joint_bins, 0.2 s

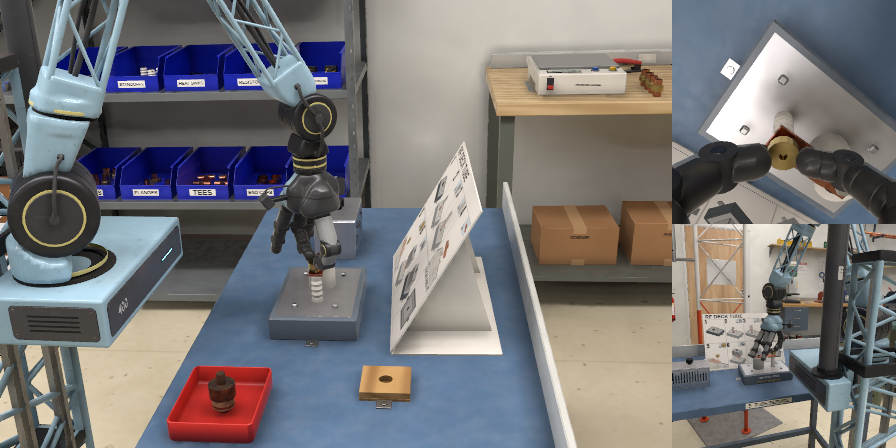R joints -26 15 5 136 -3 29 -92, 429 220 923, 0 0 -100, -59 81 0, 17, tips 0 -22 158, 30 107 171, 0 19 161, -30 106 171. Torso joints 470. Camera 684 -1120 1520, -15 92 -36, 99 14 -4

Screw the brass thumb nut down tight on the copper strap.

115 128 114 128 135 128 192 5 128 128 128 128 127 128 128 128 128 128 125 130 128
